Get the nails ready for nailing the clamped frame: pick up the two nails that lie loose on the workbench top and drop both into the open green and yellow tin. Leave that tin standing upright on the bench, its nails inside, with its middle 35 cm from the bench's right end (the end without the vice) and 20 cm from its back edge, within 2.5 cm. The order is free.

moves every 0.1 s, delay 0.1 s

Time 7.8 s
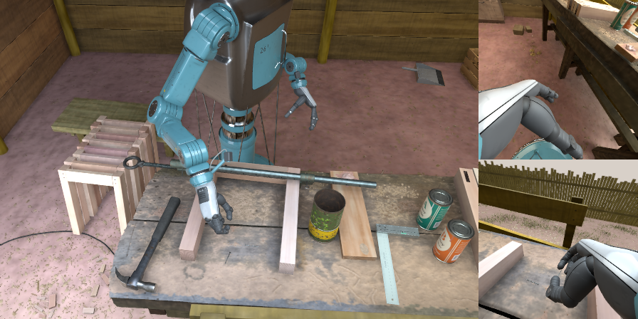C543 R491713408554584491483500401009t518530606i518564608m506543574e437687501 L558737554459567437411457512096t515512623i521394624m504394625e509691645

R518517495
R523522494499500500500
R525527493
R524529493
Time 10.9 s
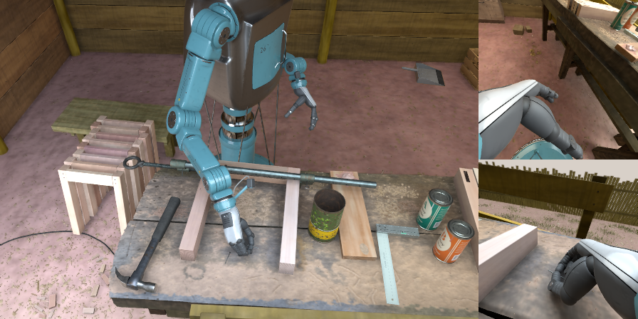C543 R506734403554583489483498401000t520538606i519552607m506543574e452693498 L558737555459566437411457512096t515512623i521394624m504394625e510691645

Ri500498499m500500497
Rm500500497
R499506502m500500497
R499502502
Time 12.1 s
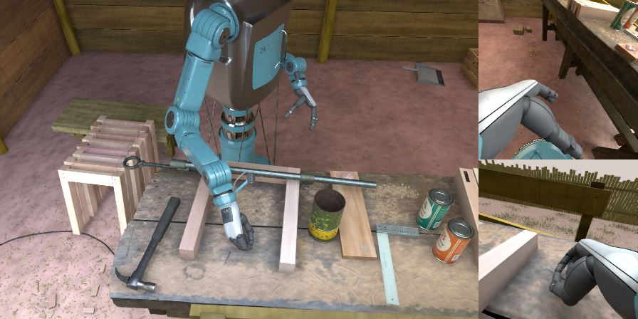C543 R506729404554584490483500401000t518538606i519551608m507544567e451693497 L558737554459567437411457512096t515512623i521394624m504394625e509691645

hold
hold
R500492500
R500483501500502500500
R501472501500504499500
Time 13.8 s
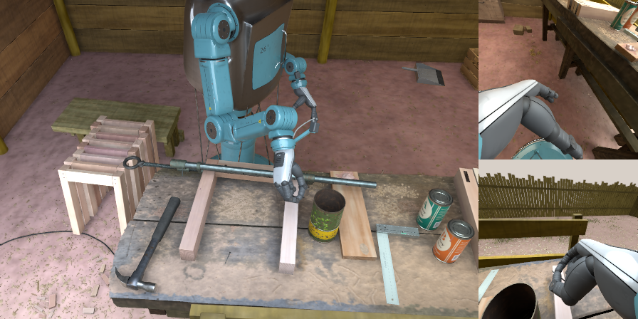C543 R540691412551578463442500419000t518539606i519551608m507544567e486695492 L558737554459567437411457512096t515512623i521394624m504394625e509691645

R536508511499506498500m500500501e520494498
R526509507499504499500e511495496
R518507505e505495493
R509504502500501500500e501497494
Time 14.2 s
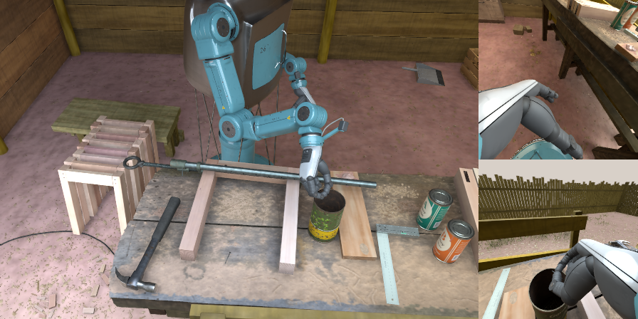C543 R556693416548576457434500425000t518539606i519551608m507544567e496692492 L558738554459567437411457512096t515512623i521394624m504394625e509691645

R503503501
R501501500
R500501500500500500500
R500500500
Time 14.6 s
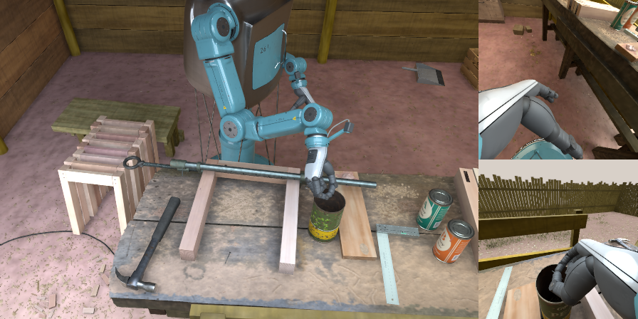C543 R559694417548576456433500426000t518539606i519551608m507544567e497692490 L558738554459567437411457512096t515512623i521394624m504394625e510691645

hold
Rt500501499m500500501
Rt500501500i500499500
R500499500t500499500i500501500m500500499
Ri500502500m500500499
R499498500t500497500i500503500
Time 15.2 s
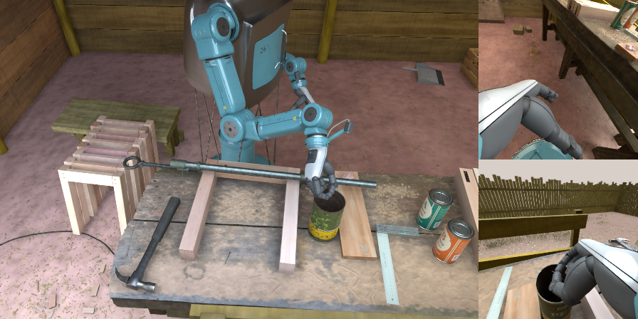C543 R559694417548576456433500426000t518539606i519551608m507544567e497692491 L558738554459567437411457512096t515512623i521394624m504394625e509691645

R492497499500502500500t500492501i499509500m500500502
R483495498501505500500t500491500i499511500m500501504
R472493498501508500500t500494500i499509500m499500506
R464493497501511501500m499500505
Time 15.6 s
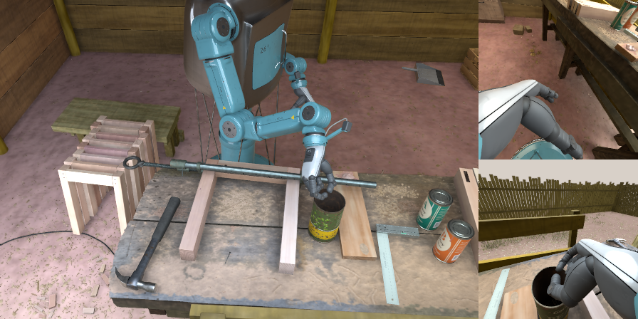C543 R555693417546576455430500428005t518532606i519560608m507544569e496692490 L558738554459567437411457512096t515512623i521394624m504394625e509691645

R457498496502514501500
R454504496503516501500m500500502e486503500
R454507495503518501500e487503502
R455509495502518502500e496505509
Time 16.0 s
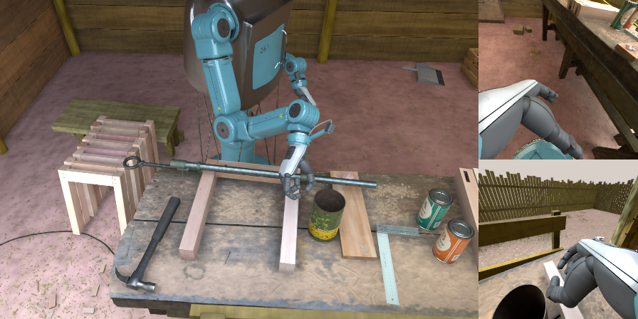C543 R537692415537578450418501443009t518530606i518564608m506544574e491693491 L558737554459567437411457512096t515512623i521394624m504394625e510691645

R456512496502518502500e498506511
R457515497503518501500
R457516495503518501500
R457519495502518502500
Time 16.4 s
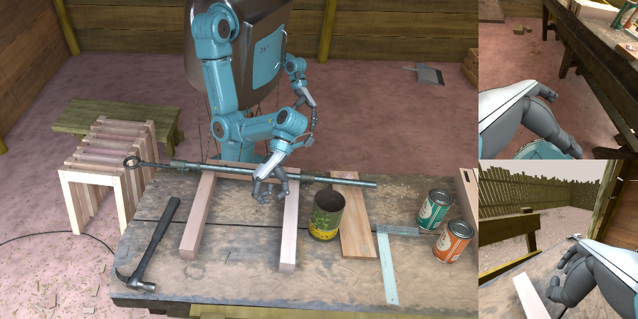C543 R518697414522580445406502466010t518530606i518564608m506544574e488695494 L558738554459567437411457512096t515512623i521394624m504394625e510691645

R458522495502517502500
R459525496502517501500
R464526496502515501500
R471526497502512501500
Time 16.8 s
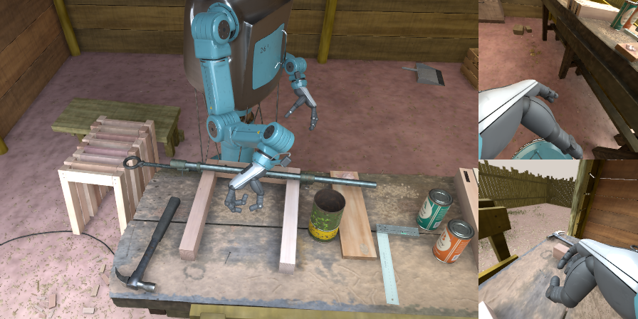C543 R499706412506583444400501491010t518530606i518564608m506544574e484697496 L558738554459567437411457512096t515512623i521394624m504394625e510691645

R479520498501508501500e492501500
R487514499501505501500
R493508499
R497504500500501500500
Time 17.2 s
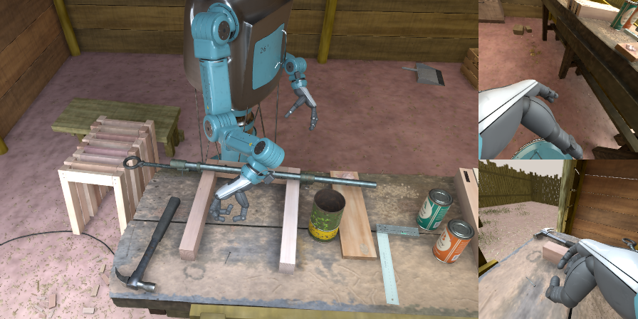C543 R489715411498584445400500504010t518530606i518564608m506544574e482697496 L558738554459567438411457512096t515512623i521394624m504394625e510691645

R499501500
hold
hold
R500503494
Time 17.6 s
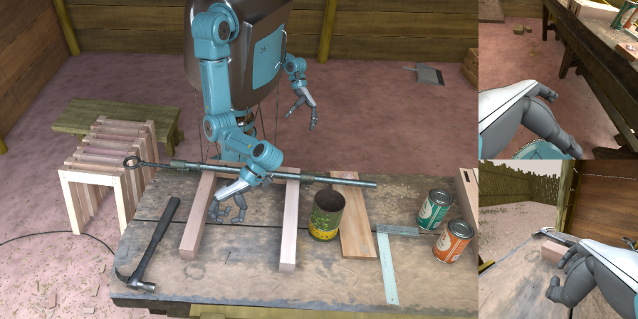C543 R489716411497584445400500505010t518530606i518564608m506544574e481697497 L558738554459567437411457512096t515512623i521394624m504394625e509691645

R500507488
R500512480
R500516475
R500521473
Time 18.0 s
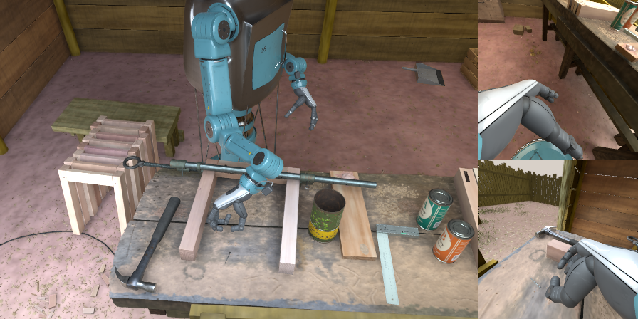C543 R489720405497584446400500505010t518530606i518564608m506544574e483696494 L558737554459567437411457512096t515512623i521394624m504394625e509691645

R500523474
R500523480
R500520488
R500516495
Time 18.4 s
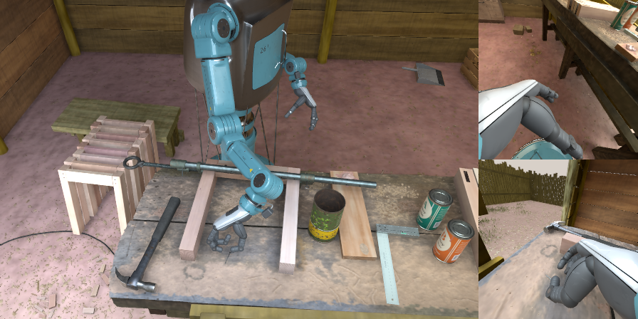C543 R488729395497584446400500505010t518530606i518564608m506544574e485692487 L558738554459567437411457512096t515512623i521394624m504394625e509691645

R500512498
R500510500
R500508500
R500506501
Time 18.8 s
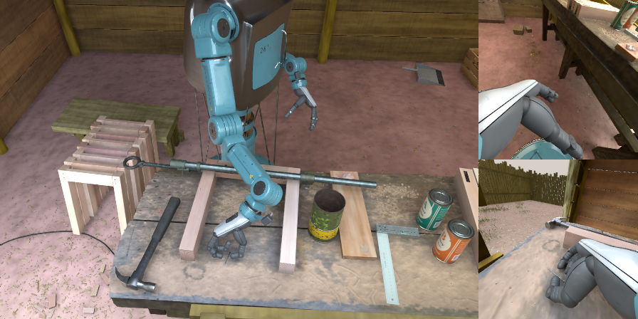C543 R488734394497584445400500505009t518530606i518564608m506544574e486691486 L558737554459567437411457512096t515512623i521394624m504394625e509691645

hold
Ri499500501
Rt499500501
Rt499502501i499498501
Rt499505501i500496501
hold
Rt500504500i501495500
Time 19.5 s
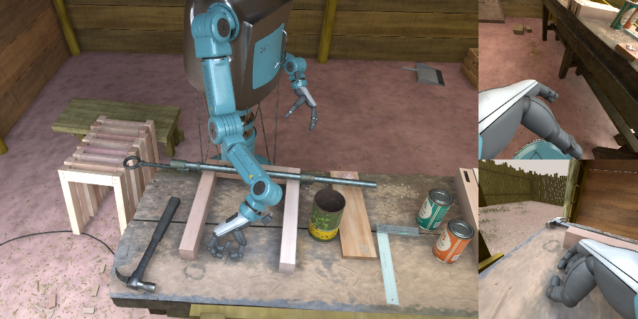C543 R488734394497583445400500505007t518531606i518563608m506544574e486691486 L558738554459567437411457512096t515512623i521394624m504394625e510691645

Ri500495500
Ri500495500
Rt499501500i500496500
Rt499502500i500496501
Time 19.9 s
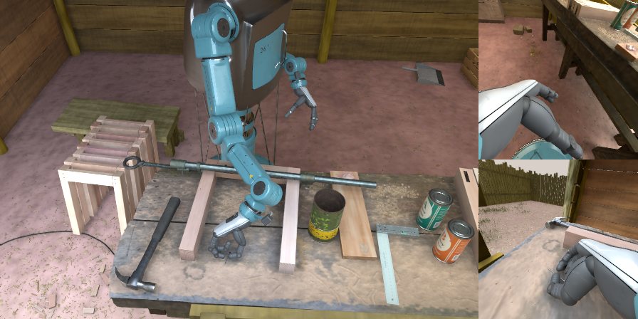C543 R488734394497583445400500505001t519535606i518558607m506544574e486691486 L558738554459567437411457512096t515512623i521394624m504394625e510691645

Rt499503500i501496501
Ri501496501
Rt499503500i500496500
hold
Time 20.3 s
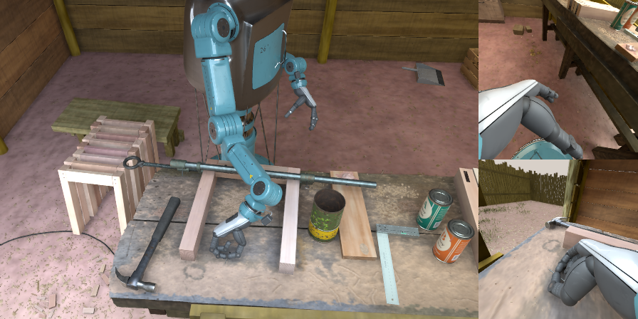C543 R488734394497583445400500505000t519537606i520553607m506544574e486691486 L558738554459567437411457512096t515512623i521394624m504394625e510691645

Rt499503500
R500505501t499500500
Rt499502499i500498499m500500498
Ri500497499m500500497
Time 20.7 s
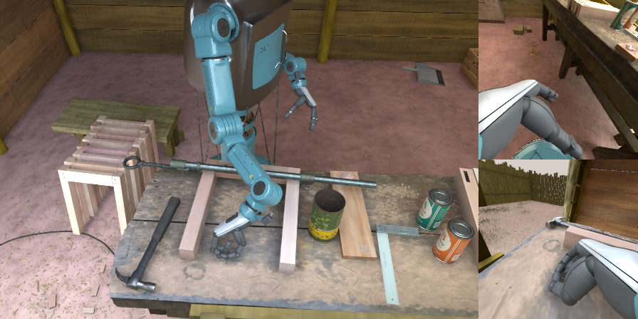C543 R488734394497583445400500505000t519538606i519552607m506544574e486691486 L558738554459567437411457512096t515512623i521394624m504394625e510691645

Ri501497499m500500497
Rm500500497
R500504501t499503499m500500497
R500501501
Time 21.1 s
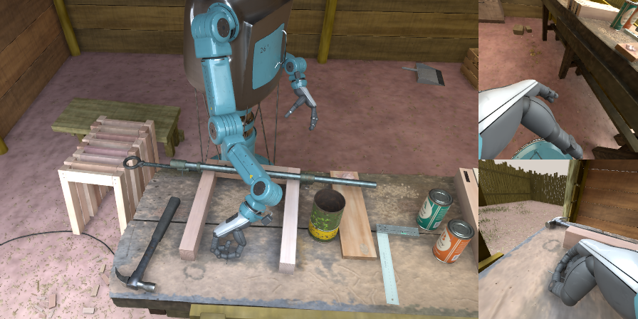C543 R488734394497583445400500505000t519538606i520551607m506544571e486691486 L558737554459567437411457512096t515512623i521394624m504394625e509691645

R500497501t499503499m500500497
R500493501
R500490500t500502499m500500497
R500490500i500498499m500500499
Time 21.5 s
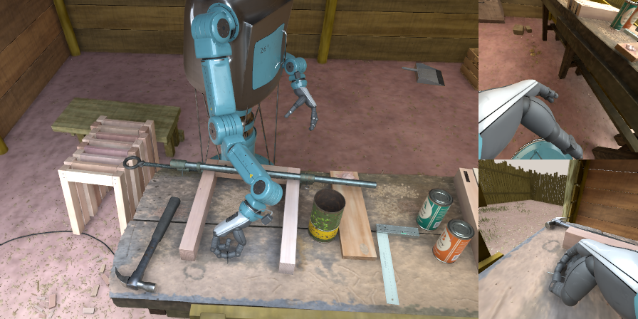C543 R488733394497584445400500505000t518538606i520551608m506544567e486691486 L558738554459567438411457512096t515512623i521394624m504394625e509691645

R500490500
R500491500m500500501
R500492500
R499495500
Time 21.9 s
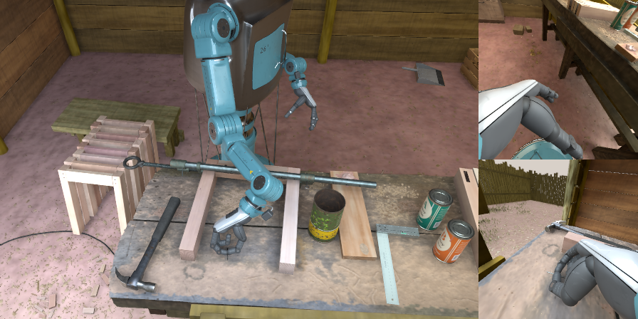C543 R488729394498584445400500505000t518538606i520551608m506544566e486691486 L558737554459567437411457512096t515512623i521394624m504394625e509691645

hold
R500499500
hold
R500498499
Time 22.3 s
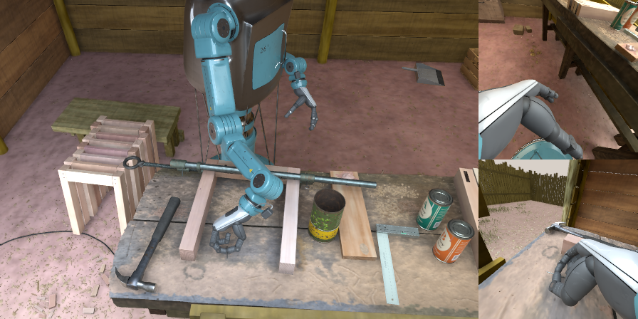C543 R488727394497584446400500505000t518538606i520551608m506544567e486691486 L558737554459567437411457512096t515512623i521394624m504394625e509691645

R500492500500498500500
R500482500500496500500e492501500
R502471501499494499500e490501500
R506462502499492499500
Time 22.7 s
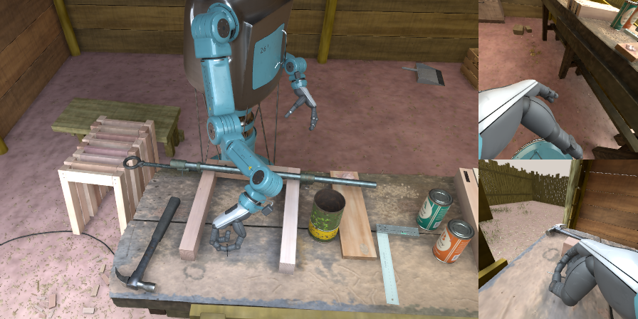C543 R488723394499584445400500502000t518538606i520551608m506544567e485692486 L558738554459567437411457512096t515512623i521394624m504394625e509691645

R515458506499488499500
R525458509498485499500
R533464512497484499500
R539470513498484499500
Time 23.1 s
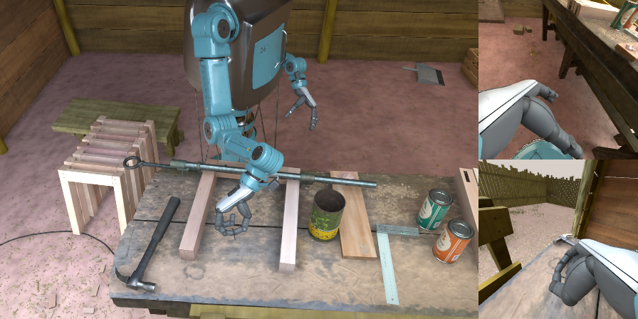C543 R495706396509582444401501485000t518538606i520551608m506544567e482692487 L558738554459567437411457512096t515512623i521394624m504394625e510691645

R543476514498484500500t501502499i500497498e507500501
R545480515498485499500e508500501
R546484516498485499500i500498499
R548487516498485499500m500500501
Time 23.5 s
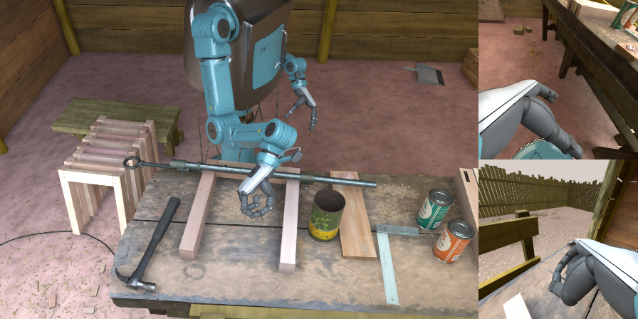C543 R513695402523580445407501463000t518538606i519551608m506544567e485692488 L558738554459567438411457512096t515512623i521394624m504394625e510691645

R548490516498484499500
R548492515498485498500
R549496516498485498500
R549500516498486499500e513499504
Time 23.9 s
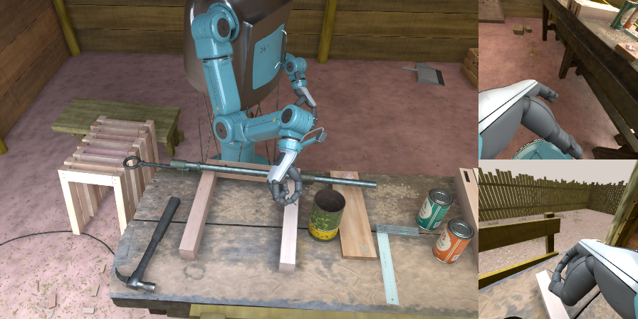C543 R534691409536578449417501444000t518538606i519551608m506544568e492692490 L558737554459567437411457512096t515512623i521394624m504394625e509691645

R544505515498488499500e510499504
R537508512498490499500e508499504
R528508509499493499500e503499500
R518507506500495499500e498498494
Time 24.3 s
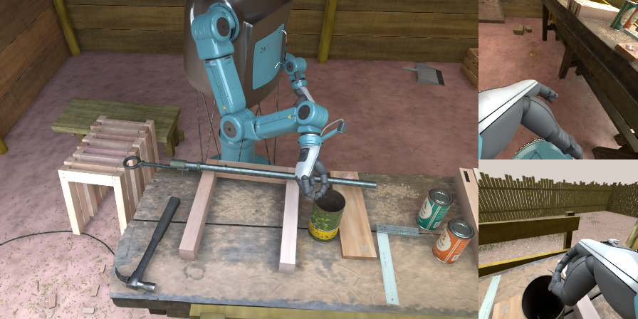C543 R553692415545577454429500430000t518538606i519551608m506544568e497692492 L558737554459567437411457512096t515512623i521394624m504394625e509691645

R509505503500497500500e496498495
R504503501
hold
hold
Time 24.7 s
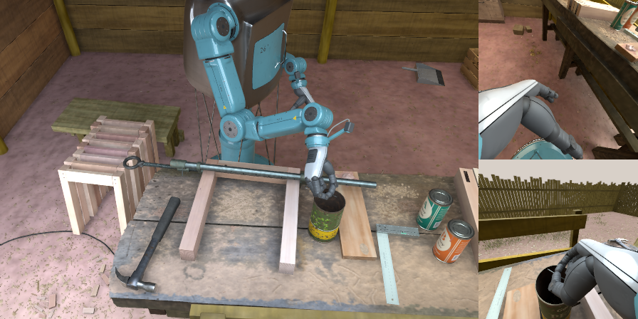C543 R558694417547576456432500427000t518538606i519551608m506544568e497691490 L558737554459567437411457512096t515512623i521394624m504394625e509691645

hold
R500499500t500501499
Rt500501500i500499500
R500499500t500499500i500501500
R500499500t500498500i500502500
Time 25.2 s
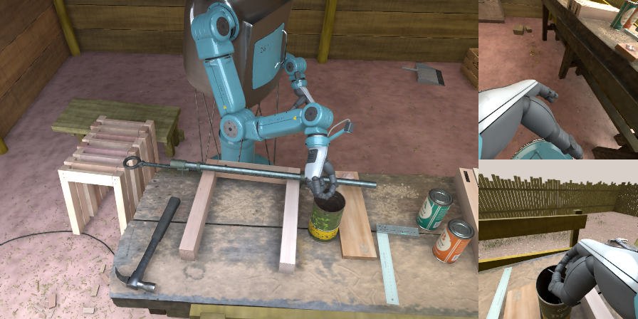C543 R558694417547576456432500427000t518538606i519551608m506544568e497691490 L558738554459567437411457512096t515512623i521394624m504394625e510691645

R500498500t500497500i500503500
Rt500492500i499510500m500500502
R497499497t499489500i498514500
R494500493t499492500m500501503
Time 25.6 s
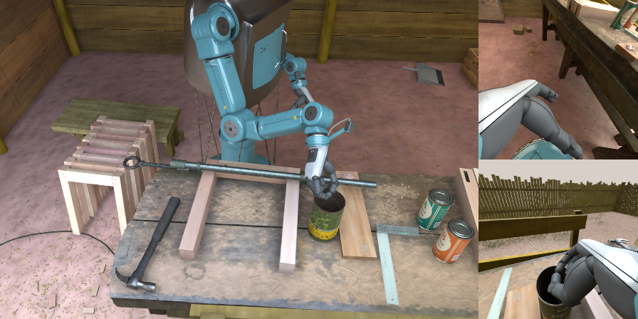C543 R558693417547576456432500427000t518535606i519555608m506544568e497691490 L558738554459567437411457512096t515512623i521394624m504394625e510691645

R490501489m500500505
R488502487
R487507487
R488513488
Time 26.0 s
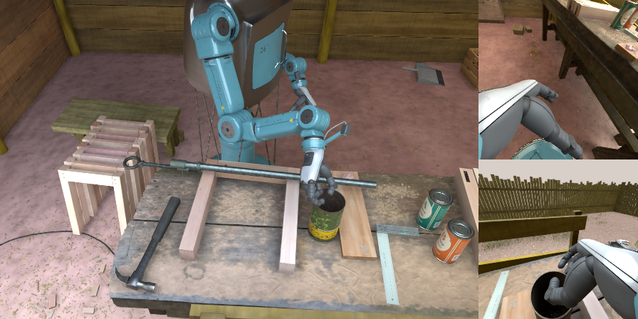C543 R555694413547576456432500427014t517527606i517567608m506544573e495691488 L558738554459567437411457512096t515512623i521394624m504394625e510691645

R493516492
R497517497
R500514500
R500510500
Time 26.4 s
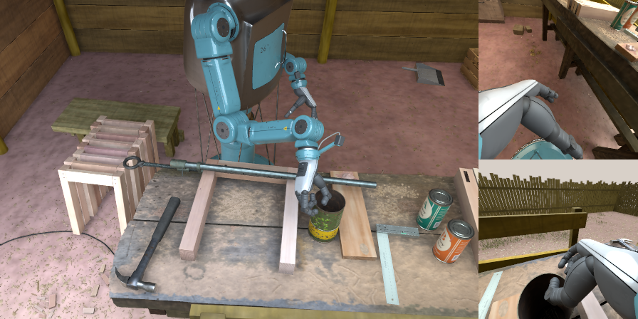C543 R551700409547576456432500426014t517527606i517567608m506544574e491692489 L558738554459567438411457512096t515512623i521394624m504394625e510691645

R500506500
hold
hold
hold
